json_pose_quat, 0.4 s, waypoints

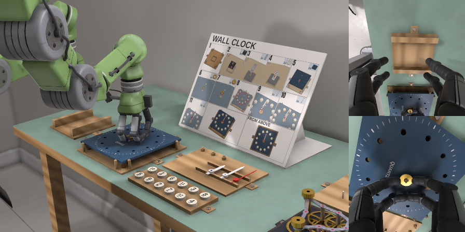R 459 30 24, 0 0 -100, 88 48 0, 18, tips 18 -18 130, 18 16 130, -18 7 126, -18 -6 126. L 426 306 93, 0 0 -100, 100 0 0, 80, tips 18 48 147, 18 -48 147, -18 -48 146, -18 48 146. Base. Camera -297 -1075 588, 59 73 -35, 76 -64 -6
{"right": {"position": [0.459, 0.030, 0.024], "rotation": [0.000, 0.508, 0.861, 0.000], "gripper": 0.018, "thumb": [0.018, -0.018, 0.130], "index": [0.018, 0.016, 0.130], "middle": [-0.018, 0.007, 0.126], "ring": [-0.018, -0.006, 0.126]}, "left": {"position": [0.426, 0.306, 0.093], "rotation": [0.001, -0.706, -0.708, 0.000], "gripper": 0.080, "thumb": [0.018, 0.048, 0.147], "index": [0.018, -0.048, 0.147], "middle": [-0.018, -0.048, 0.146], "ring": [-0.018, 0.048, 0.146]}, "base": [0.000, 0.000, 0.000]}

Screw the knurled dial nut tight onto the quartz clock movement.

{"right": {"position": [0.453, 0.026, 0.023], "rotation": [0.000, 0.633, 0.774, -0.001], "gripper": 0.003, "thumb": [0.018, -0.015, 0.129], "index": [0.018, 0.009, 0.128], "middle": [-0.018, 0.006, 0.126], "ring": [-0.018, -0.005, 0.126]}}
